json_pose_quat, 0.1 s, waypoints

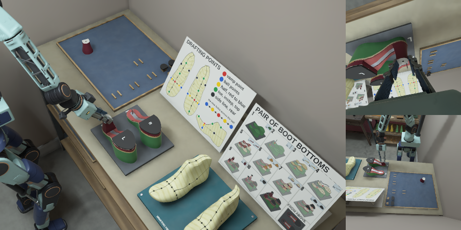R 394 -319 118, 54 0 -84, 1 100 1, 33. Base. Camera 8 -1260 1323, 39 50 -77, 79 -61 1
{"arm": {"position": [0.394, -0.319, 0.118], "rotation": [0.281, 0.006, 0.960, 0.004], "gripper": 0.033}, "base": [0.000, 0.000, 0.000]}

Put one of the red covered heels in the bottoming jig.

{"arm": {"gripper": 0.043}}
